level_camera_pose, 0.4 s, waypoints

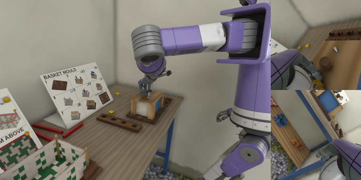R 603 534 877, -6 93 35, -96 -16 25, 96, tips 15 -12 123, 21 106 124, 4 106 125, -13 107 122. L 75 368 866, 0 100 0, 45 0 -89, 17, tips 20 -31 124, 24 -61 125, 5 -65 125, -10 -43 55. Base. Camera 1303, 1 36 93, 100 -4 0
R651634469494593535404484525096t500500500i500500500m500500500r500500500 L519592467500600500545500411017t500500500i500500500m500500500r500500500 B500500500

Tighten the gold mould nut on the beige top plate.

L518592466500600500539500408000t487474489i498513495m501513494r500501501
